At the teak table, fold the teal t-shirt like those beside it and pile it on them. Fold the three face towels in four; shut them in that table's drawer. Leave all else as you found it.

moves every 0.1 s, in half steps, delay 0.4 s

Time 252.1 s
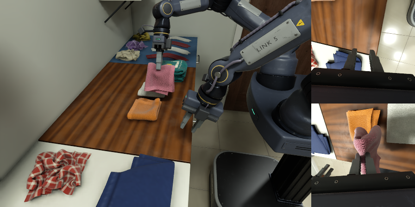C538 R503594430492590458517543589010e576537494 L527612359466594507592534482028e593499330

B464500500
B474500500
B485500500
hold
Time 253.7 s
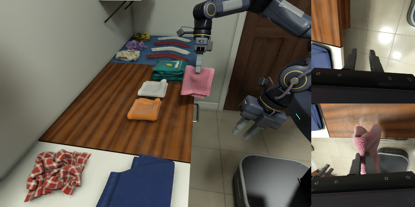C538 R540594423492590458517543589010e613537486 L563613352467594507592534482028e630500323

L504518553501500513500
L503518554503500514500
L504518553503500514500
L504518550502500511500e471504553
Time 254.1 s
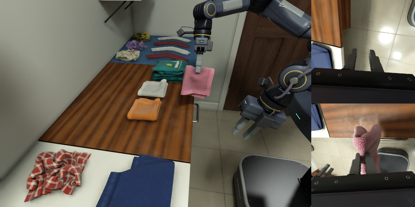C538 R540594423492590458517543589010e613537486 L563613354465593507592536483028e629500324

L505520551502498511500e462516523
L502522556502498516500
L499526568503500518500
L498528577504500519500
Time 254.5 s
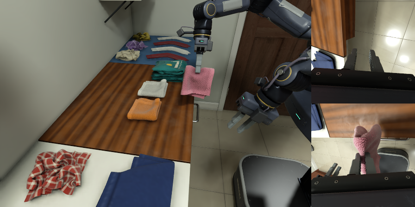C538 R540594423492590458517543589010e613537486 L563617365456589508588545483028e624499336

L501526577507500519500
L502528578507500519500
L501530577505500518500
L501532577504500517500
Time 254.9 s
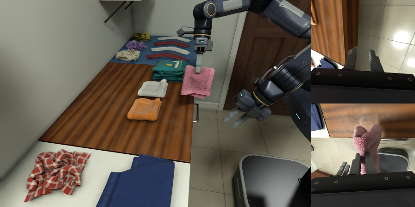C538 R540594423492590458517543589010e613537486 L564623378447584509583554483028e613504342

L500532574504500517500
L498530570504500517500e473556583
L497532567504500517500
L495530563502500516500
